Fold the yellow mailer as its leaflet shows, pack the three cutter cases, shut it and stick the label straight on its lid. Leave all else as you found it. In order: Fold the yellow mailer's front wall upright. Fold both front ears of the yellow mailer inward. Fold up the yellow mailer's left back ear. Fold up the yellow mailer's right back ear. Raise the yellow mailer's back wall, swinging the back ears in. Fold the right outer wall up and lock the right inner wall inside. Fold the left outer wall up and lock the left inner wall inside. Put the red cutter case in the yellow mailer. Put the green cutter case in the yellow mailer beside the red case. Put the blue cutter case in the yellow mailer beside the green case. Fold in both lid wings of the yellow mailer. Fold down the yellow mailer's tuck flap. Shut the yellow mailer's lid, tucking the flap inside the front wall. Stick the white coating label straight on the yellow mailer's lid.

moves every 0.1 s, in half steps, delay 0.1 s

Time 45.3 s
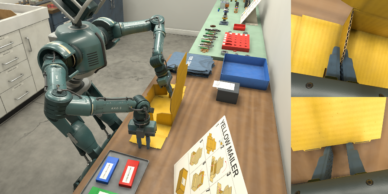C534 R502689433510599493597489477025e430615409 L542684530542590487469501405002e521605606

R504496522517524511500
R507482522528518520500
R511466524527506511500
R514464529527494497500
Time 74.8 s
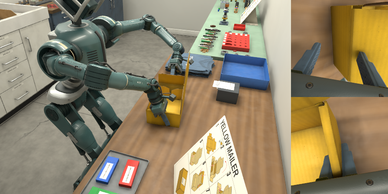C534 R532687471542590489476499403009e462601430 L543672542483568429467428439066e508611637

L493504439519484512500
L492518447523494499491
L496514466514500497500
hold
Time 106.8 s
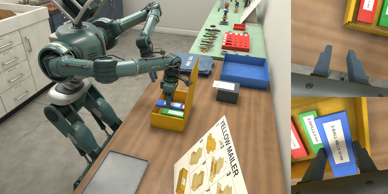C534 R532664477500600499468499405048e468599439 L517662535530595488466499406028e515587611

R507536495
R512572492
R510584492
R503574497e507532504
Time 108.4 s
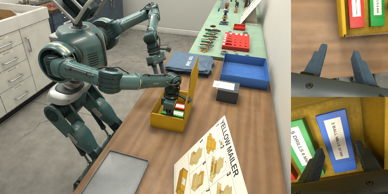C534 R533682476500600500468500405056e470610440 L526657535526593474437496422045e513589621

R486390498501494499489e481444485 L552468502491558495500
R485412481505470488500e461458462 L552468502490558493500
R484438464510444480500 L551468501490558493500
R484452453514428475500 L550468502493558493500
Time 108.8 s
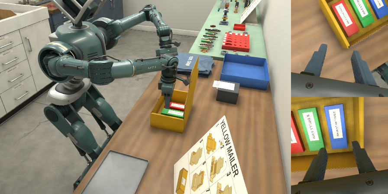C534 R529661474506600503483504402045e464598435 L538650535514590458410494456045e510594630

R483456447514422472500 L550470502493558493500
R485458448514420472500 L551470503491558495500
R486458450516420471500e437518453 L550470505490558493500e517510475
R492458447516422471500 L548472503491558492500
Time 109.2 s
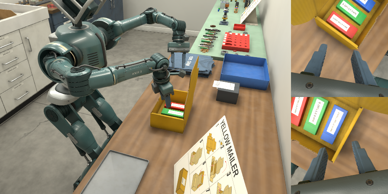C534 R526651463519596521541512410045e449601420 L549643536497586450400495499045e512599629

R496454445514422470500 L548474501493554493500
R503454443514420470500 L551482498496536496500
R510456441514424470500 L555486496497518497500
R531466445509446478500 L556490495
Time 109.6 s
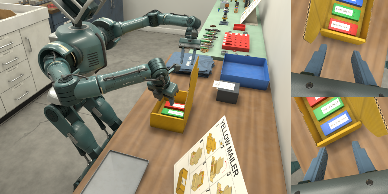C534 R525641450521587544586505450045e441605414 L559638536483584449405499531045e517601619

R551476450505472488500e555490534 L556494492
R563486457501488496500 L556496492
R566492463 L552496491
R547498478 L534498493
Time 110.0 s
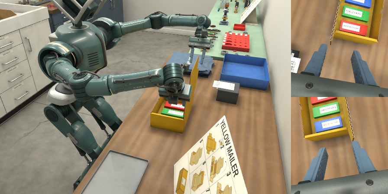C534 R536636440518583552595500468045e451605421 L571637534482584449405500533045e520601607

R520500493 L513500498
hold
hold
hold
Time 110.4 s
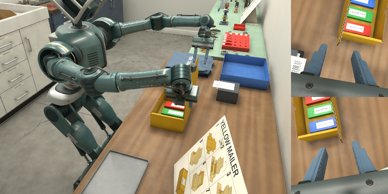C534 R540636438518584552595500468045e459604427 L574636534482584449405500533045e521601602

hold
R505528518 L493528480e501508499
R510556536500502500475 L486556462500502500475e503518494
R510560536 L485560460e502520491
R508544527500500500461 L489544471500500500460
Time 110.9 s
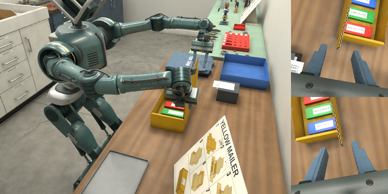C534 R542644443518584551594500467034e458609426 L572644529482584449406500533039e522604601

R502524515500504500500 L492524485500496500466
R496510510500510500500 L493510496500488500500
R486502509500530497500 L485502502499470499500
R477502514500548497500e422494445 L475500504498452496500
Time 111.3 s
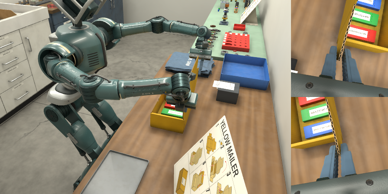C534 R542648446520584550593500464003e457610424 L571649526484584449404500529007e522605602

R471502520500560497500 L468500503497440497500
R471502523500564497500 L465500500497434497500e473462562
R476504527501564496500 L464500495496434499500
R479506529501562496500 L466502490494438497500
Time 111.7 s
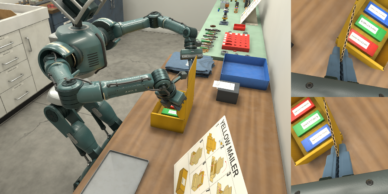C534 R537648449542583537570496429002e440608414 L564649526510583446401503487002e517600618

R482508532503560494500 L467504486494440497500
R484508532503558494500 L467504483494442497500
R486510533503556494500 L467506480493444499500e508494480
R487510535504560493500 L468508479491442498500e520522467
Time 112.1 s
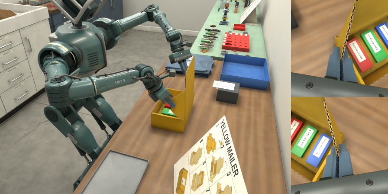C534 R533649455559580514530494405002e434605412 L558650524538580453418506444002e514591620

R489512536505562491500 L468510476488438495500
R492514536506564487500 L470510473486438495500
R494516533506560484500 L473514473484442491500
R491522530502548477500e560512536 L474520479482452484500
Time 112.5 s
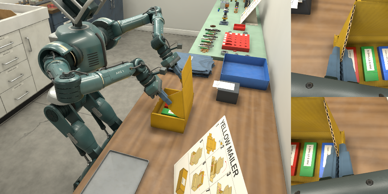C534 R530650462567573486483497402002e442604415 L551651520561573470453503412002e518594610

R487530523497534468500 L473528489480466474500
R481540515491516459500 L473540500481484461500e515540454
R476548508484502453500 L476548505484498453500e514550461
R480550504479496451500 L479552508486506450500e511560458
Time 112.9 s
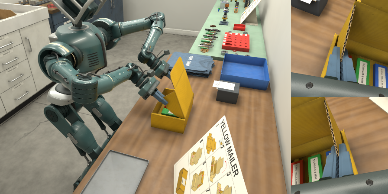C534 R528656467578552466458505409002e451610421 L546656518582553478477496403002e521599596

R485544502480496460500 L483546506488506457500e507562460
R493526502489496479500 L490528502493504478500
R499508501
hold
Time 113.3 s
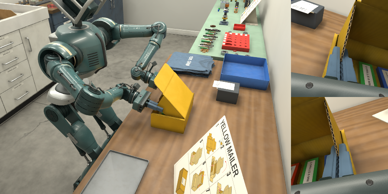C534 R524664468591521464462505407002e453621422 L542664520594522472472495404002e523610589

hold
R501502501500500503514
hold
hold
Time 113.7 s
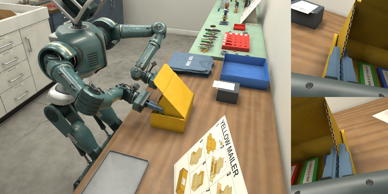C534 R524664468591522464462505408005e453622422 L542664520593522472472495404002e523610589

hold
R492496503
R460490515
R437482516e493500493
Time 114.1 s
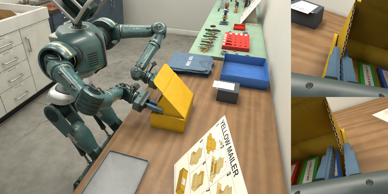C534 R523664469591523464462504407016e453621422 L542664519593522472472495404002e523610589

R441474487e469484475
R461470459498502509540e446472459
R484470455492504533540e452452467 Le499502501
R500470467486502557540
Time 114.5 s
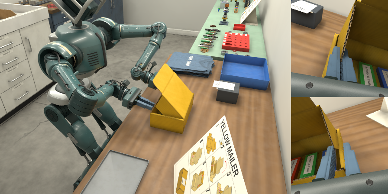C534 R511659466590525464462503408020e447619417 L542664519593522471472495404002e523610589

R504466474487480559540
R503464476494448546540 L499506501501500501500
R500462476496438540532
R503458481491448543500
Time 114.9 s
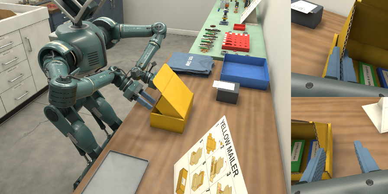C534 R512652460580555474481482403056e431605410 L542664519593522471471495404002e523610589

R508458488485458549500
R513456495484456553500
R514452505483450555500
R521448519481444553500
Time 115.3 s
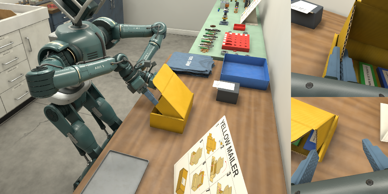C534 R514642456561579494524475406079e423594410 L542664519593522471471495404002e523611589

R524448530480442552500
R524450536481442550500
R527456538482444549500
R533468547489450542500
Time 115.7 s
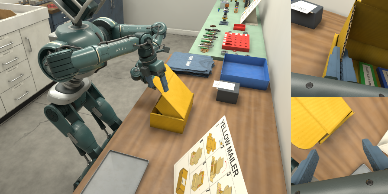C534 R518630462527596501568482429079e441583421 L542664519593522471471495404002e523611589

R542484560496460534500e592490592
R552506574501470528500e591506599
R558522585505476524500e588520605
R558528585508480521500
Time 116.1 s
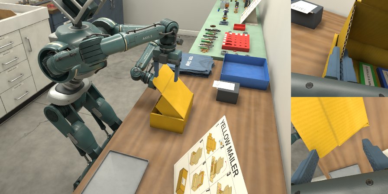C534 R527627475498600501589502455079e462581441 L542664519593521471471495404002e523611589

R555526580508482518500
R535518554506488511500
R514508521
hold
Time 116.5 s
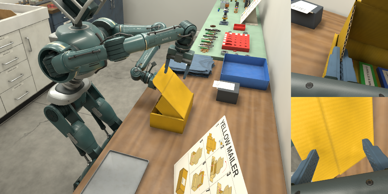C534 R538632492483598506593518468079e477588463 L542664519593521471471495404002e523611589

hold
R483510506499502499500
R465520511498502496500
R461530510
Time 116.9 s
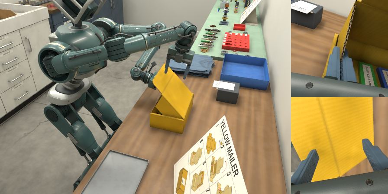C534 R536633492484599505593517468079e476588461 L542664519593521471471495404002e523611589

R466538510e486502462
R476546508e492506476
R485552505
R497554500499500499500 L503502500
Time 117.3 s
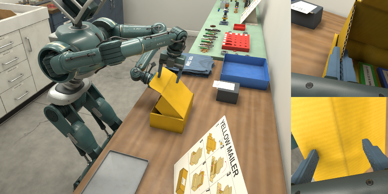C534 R530640495486599505593515467079e473588453 L542665519593520471471495404002e523611589

R507550495497502494500
R513538495492500479500
R514528494489500465488
R514518494485500457500e476474473
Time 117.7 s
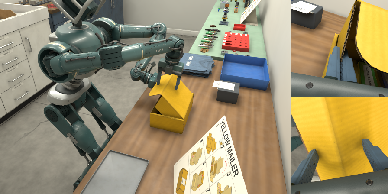C534 R530649494492600503594508467079e472591450 L542665519593521471471495404002e523611589

R517516494484500455478e476470481
R520512493485500457500
R520508493485500460482
R517506494490500475500
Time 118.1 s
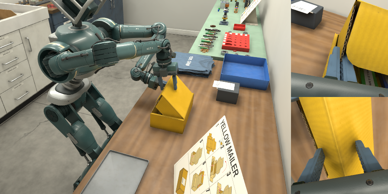C534 R532652494523597492591476467057e467586445 L542665519593521471472495404002e523611589

R513508495497500489500
R510510495
hold
R508510497500502500500
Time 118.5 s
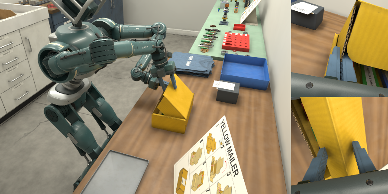C534 R533651493534593488588464469045e466584444 L543665520594521472472497404002e523611589

R507510498500502500496
hold
R506510497
hold
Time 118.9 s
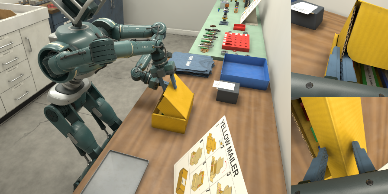C534 R534651493535593487588463469044e466584445 L543665520594521472472497404002e523611589

hold
R504506498501498501500 L496502499499500504514
R501502499501494501500 L493502499
L475496504
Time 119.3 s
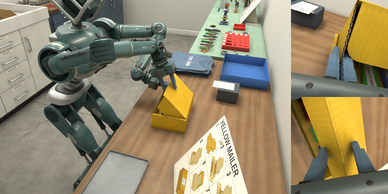C534 R534651493535593488588463470042e466584444 L542665520594522472472497404008e523611589

L457486512e501494499
L447486517e501498493
R500506500499500499500 L454488520e500502494
R493518502494500486500 L485490549
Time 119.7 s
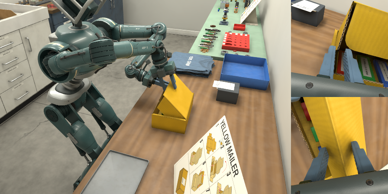C534 R534651493535593489588463471042e466584444 L533662522593523472472496404016e523611588

R486530503489500474500 L523492578501502499514e495494604
R486538503487500467500 L554490574519516488500e482490638
R487540502489500465500 L572490552539528476500e469490637
R490542502490500466500 L580492537548534468500e459490628
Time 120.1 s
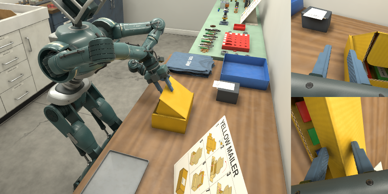C534 R531657494554582482578443475042e465583444 L539660536592520466464507407030e521610606

R492540500490500472500e518512519 L581494533551536468500e450494617
R493526502498500496500e509504511 L581494530551538468500e444500606
R494510500507500522506 L579494529550538469500e443506592
R496502502510500536500 L579494532551538468500e447514573
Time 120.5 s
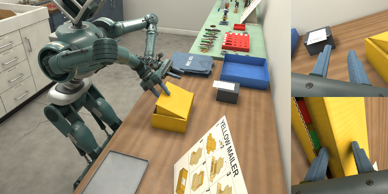C534 R528663495562575480572434477042e468584446 L557659544584515448449550430030e511608632

R496500502512500538508 L579494532551536468500e457518553
R493500505513500539500 L579496532550536469500e469516537
R487500505513500536512 L572498531548536471500
R486504506510500525500 L551502525536526479500
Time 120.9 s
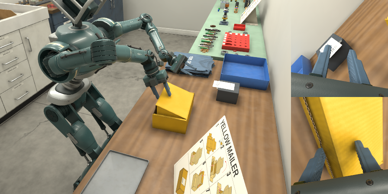C534 R526664495536593488588462471063e467585444 L576657551570519431452584475030e501612645

R492504503503500514500 L530504514522516488500
R492506503502498510500 L522500506514510491500
R492506503503498508500 L519498506512510492500
R492506503503500508500 L519500506512510492500
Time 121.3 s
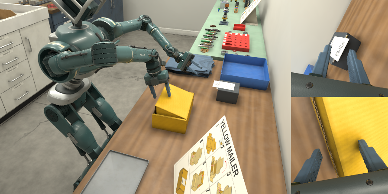C534 R525664496529595491591470471066e467586444 L582658554565523428457590490030e501614645

R493506502503500508500 L522502509512508492500
R492506503502500510508 L522502509514508491500
R489514503503500511500 L530502503515512489500
R485530505505500513500 L544504499518514489500
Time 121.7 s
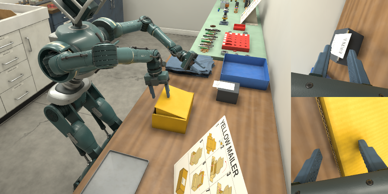C534 R523665497522597493593476470071e467588443 L586658555562526426463593502030e502615645

R490538502503500511500 L548510487515510492500
R493540502 L541514470507504495500
R496530502 L526512472
L511506485
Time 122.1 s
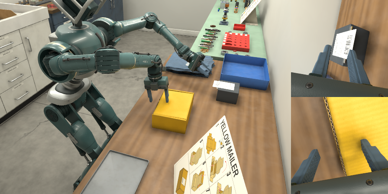C534 R521672497517598494594482470075e469592444 L595660551558529424468594512030e510607633

R497512500
hold
R497510500
R497496500 L504516496
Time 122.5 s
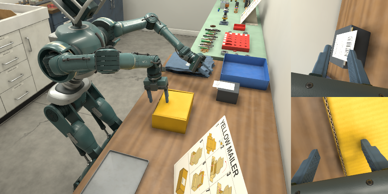C534 R521673497518598494593481470075e469592443 L596660550559529425468594512030e512608631

R497476500e494484500 L509538490
R500456500e490472502 L515546481
R501446501 L517538475
R500460500 L521528471
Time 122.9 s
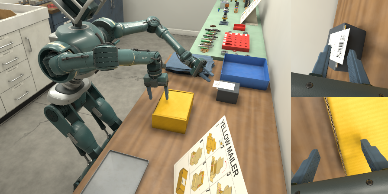C534 R521666497517598495594482470074e468589444 L598668547559529425468594512030e514612628

R501482499 L524518471500500500470
L519510476
L511506488
hold
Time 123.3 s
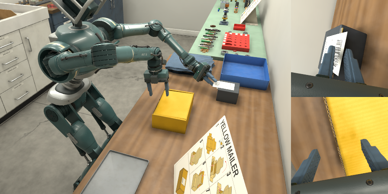C534 R521662497516598495594483470074e467587443 L603672542558529424468594512013e518615620

hold
hold
hold
hold
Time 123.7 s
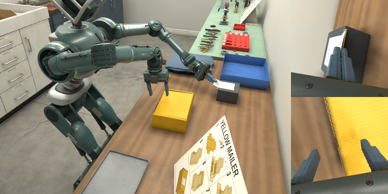C534 R521662497517598495594483470074e467587443 L603670541559528424470595512000e518615619

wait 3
R501502501
hold
R503502500
hold
hold
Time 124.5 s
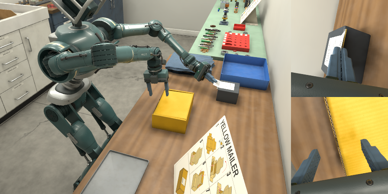C534 R521663497517598495594483470074e467587443 L603670541559528424471595512000e518616619

R513494495504520498462 L500500500
R526488489506538497500 L503484500
R529486486508546497500 L508466497
R528484487508546497500 L515450495
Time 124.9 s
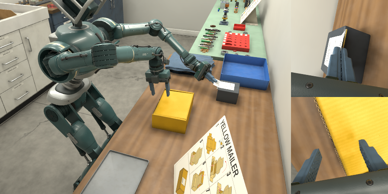C534 R524661496517598494588482457064e467587444 L603669541558529424469594512000e518614619

R529486486508544497500e502492507 L520446493
R528486487508544497500 L517440491496500499500
R528486487507544495500 L508430488481500485500e492512520
R528486487507542495500 L495426487468500476500e488548540
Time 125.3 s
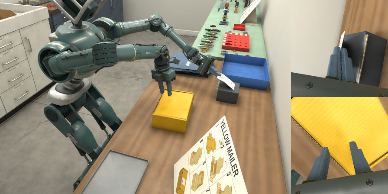C534 R530658493517598495565485425036e468586445 L607655539559526424470595509000e518608618

R524488489506536497500 L474450490476498481500e482550549
R518490492504528498500 L452476481490496491500
R515492492504526498500 L441492476
R515492492504524498500 L441498479499498499500e477544534
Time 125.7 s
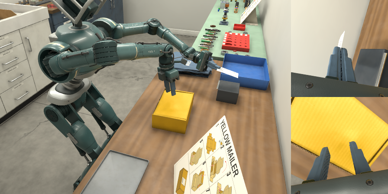C534 R535656491518598494546487412036e468586446 L601646536562508422481598495000e515616626

R515494492504522498500 L442498477497500497500e485518522
R512494492504520498500 L444498476
R512494492504520498500 L447500476500498497500
R514490494504524498500 L442500474500496497500
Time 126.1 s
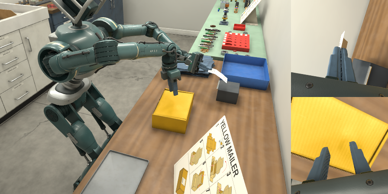C534 R538654489518598495529489405036e469586447 L589646531563507423482598493000e511620631

R521490492506534497500 L420504463497496497500
R526488489507540495500 L401508448
R529486486508544497500e505496515 L398512440504498504500
R528486485508544497500e507492520 L402512432510498509500e526466451
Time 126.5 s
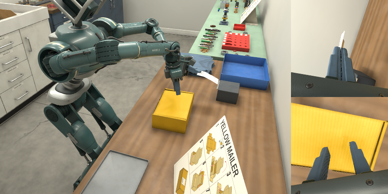C534 R542652487519598494505493400036e470586449 L572646523565504424484598492000e512616630

R529484486508544497500e506498517 L405516426513500512500e531464433
R525486488507540498500 L407518424515500511500e532474421
R514494494504522498500 L409520422515500511500e530480408
L410518421513500512500e527478400
